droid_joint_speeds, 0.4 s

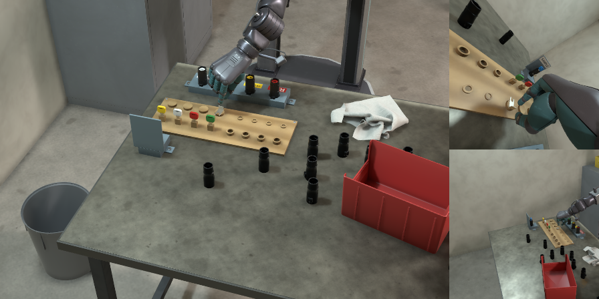R joints -4 73 182 -48 -45 51, 798 -45 43, 5 -31 -95, 90 -40 17, 0, tips 14 31 122, 22 58 122, 5 29 74, -8 31 75, -17 31 66. Torso joints 676. Base. Camera 2237 465 1192, -71 -25 -66, -31 95 -3

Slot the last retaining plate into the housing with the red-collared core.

[0.01, -0.01, 0.016, 0.01, 0.01, 0.00, 1.00, 0.000, 0.000, 0.000, 0.000, 0.000, 0.000, 0.000, 0.000, 0.000, 0.000, 0.000, 0.000, 0.000, 0.000, 0.000, 0.000, 0.000, 0.000, 0.000]
